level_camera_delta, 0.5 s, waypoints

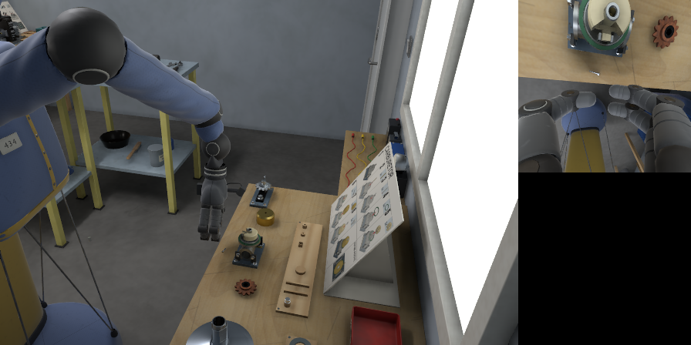R -111 748 945, -3 98 -20, -13 -20 -97, 19, tips 0 -25 158, 15 16 159, -15 16 159. Base. Camera 810, 1 50 87, 100 -2 0

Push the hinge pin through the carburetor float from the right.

R509515496522456501494t500506500i500501500m500501501 B500500500
